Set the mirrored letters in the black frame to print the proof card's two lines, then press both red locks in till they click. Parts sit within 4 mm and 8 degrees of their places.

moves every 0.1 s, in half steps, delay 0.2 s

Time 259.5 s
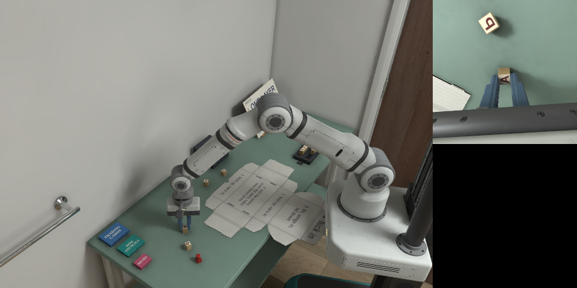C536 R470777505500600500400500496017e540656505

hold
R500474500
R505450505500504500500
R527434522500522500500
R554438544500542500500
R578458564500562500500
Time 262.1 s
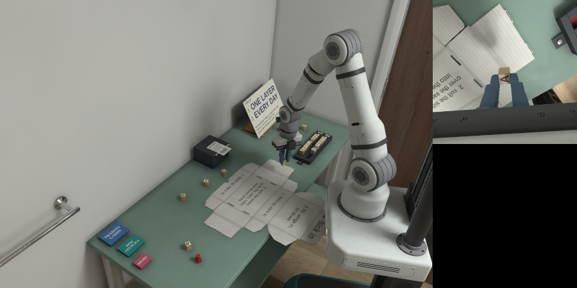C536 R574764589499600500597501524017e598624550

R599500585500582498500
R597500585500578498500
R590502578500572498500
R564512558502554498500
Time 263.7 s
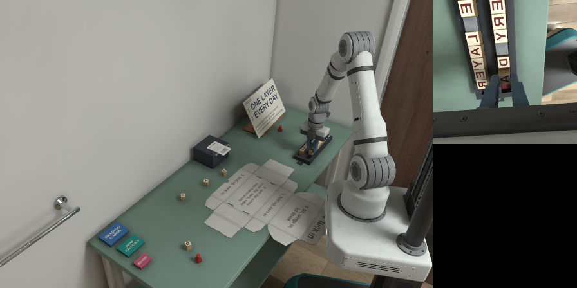C536 R605773614500600500581500441017e613633569

R500506500
R500504500
hold
hold
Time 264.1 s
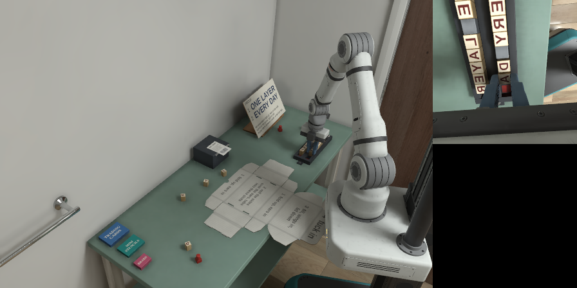C536 R605774614500600500581500441017e612634571

hold
R500498500500500500514
hold
hold
hold
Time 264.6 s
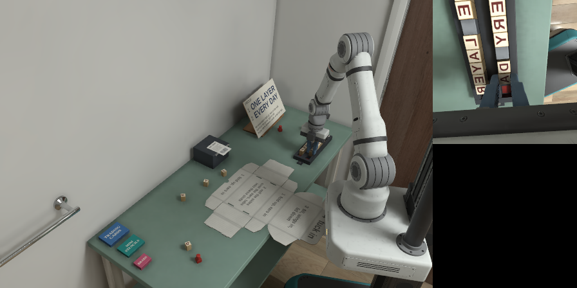C536 R605774614500600500581500441025e612634571

R498496498
R496478497
R487460494500504500500
R448460480502514500500
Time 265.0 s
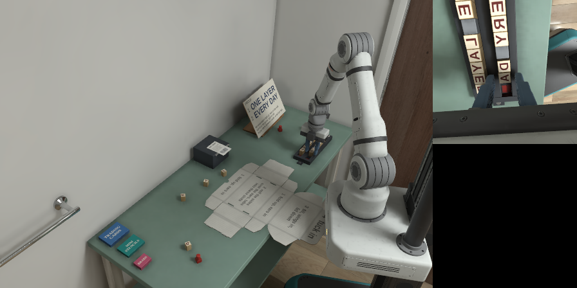C536 R604773614500600500581500441031e612633569

R410474463500524500500
R386488453500528500500
R380496452500530500500
R378498452500532500500
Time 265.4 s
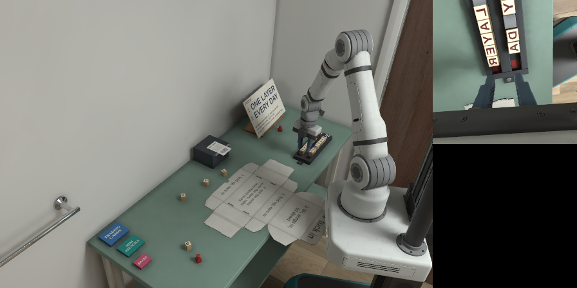C536 R589767608500600500572500430031e605628562

R378500450500532500500
R378500450500530500500
R378498452500530502500
R378498452500532502500
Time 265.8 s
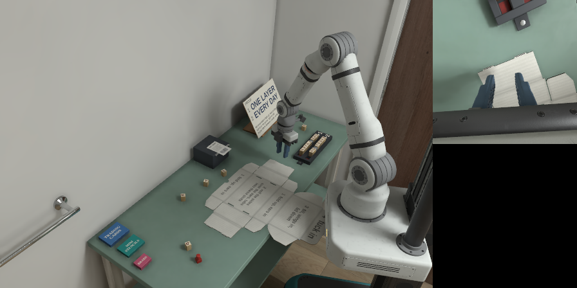C536 R563767597501600500554500416031e591629556

R376500452500532500500
R376500452500532500500
R376500452500532502500
R378500452500530502500
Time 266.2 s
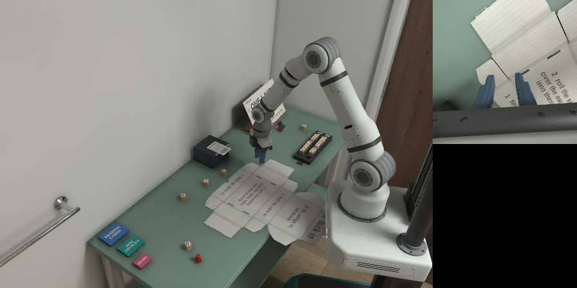C536 R537766587501600500534500406031e577632549

R378500452500530500500
R378500452500532500500
R378500450500532502500
R382500453500530502500
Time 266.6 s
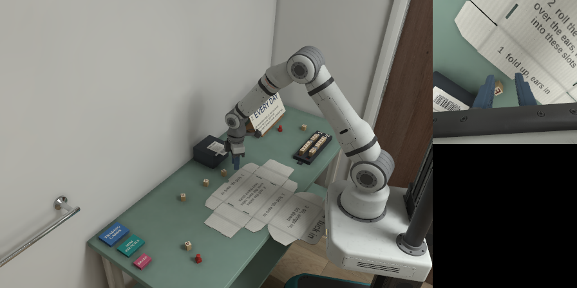C536 R512766577501600500512500401031e564639544

R391502456500528502500
R420512468500520500500
R450520481500512500500
R479516493500506502500
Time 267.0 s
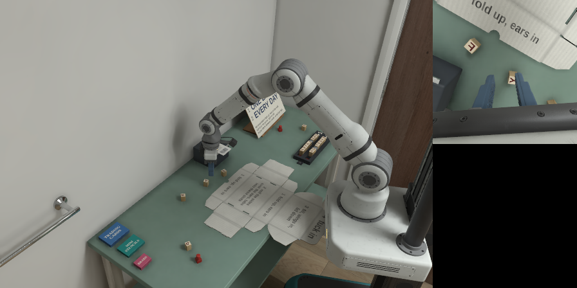C536 R490767568501600500493500400031e553647539

R494506497
hold
hold
R500518500500502500503
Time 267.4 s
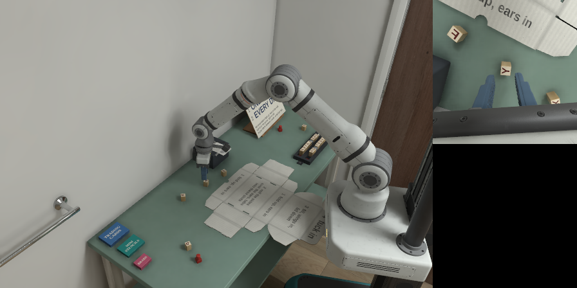C536 R487769567500600500490500401031e551649538

R502536498500504500500
R502540498
R500530498
R502516500
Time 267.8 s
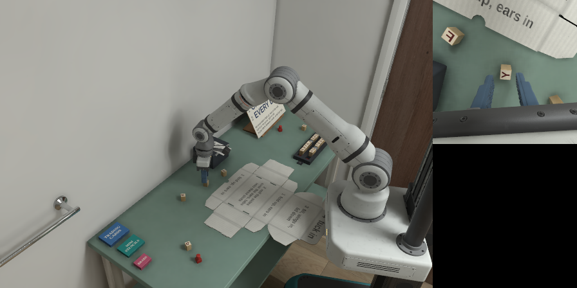C536 R487775567500600500488500401034e549652539

R500506500
hold
R500500500500500500466
hold
hold
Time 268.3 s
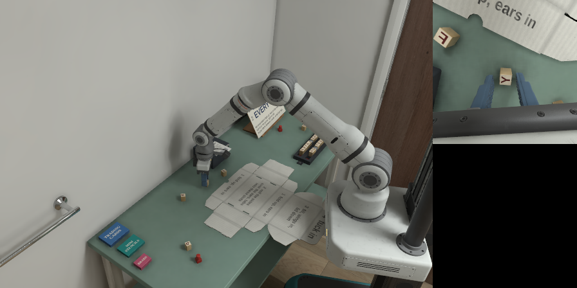C536 R487777567500600500488500401034e548654540

hold
hold
hold
hold
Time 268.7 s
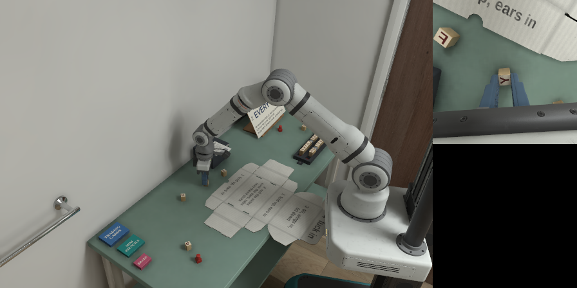C536 R487777567500600500488500401017e548654540

hold
R500474500
R506450501
R535434511500492500500
R567438526500482500500
